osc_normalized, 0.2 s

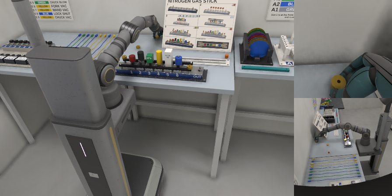R 748 -78 864, 29 35 -89, 77 -64 0, 15, tips 13 20 104, 12 58 106, 5 37 62. Base. Camera -702 -481 1509, 74 27 -62, 27 -96 -9

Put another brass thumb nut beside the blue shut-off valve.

[0.001, 0.002, 0.016, 0.000, 0.000, 0.000, 1.00, 0.000, 0.030, -0.005, 0.006, -0.026, -0.006, 0.000, 0.000, -0.019, 0.000, 0.000, 0.000]
